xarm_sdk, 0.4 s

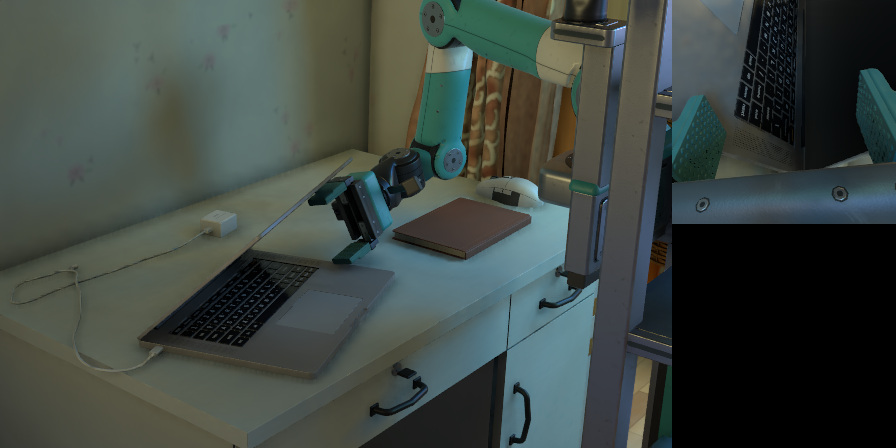R 607 47 72, -2 97 -23, 30 22 93, 92. Camera -384 1295 690, 58 -73 -36, -78 -62 1
arm.set_servo_cartesian([607.0, 46.9, 71.8, 103.6, -17.4, 177.3])
arm.set_gripper_position(829)

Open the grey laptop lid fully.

arm.set_servo_cartesian([608.0, 47.8, 64.3, 106.2, -18.0, 176.9])
arm.set_gripper_position(741)
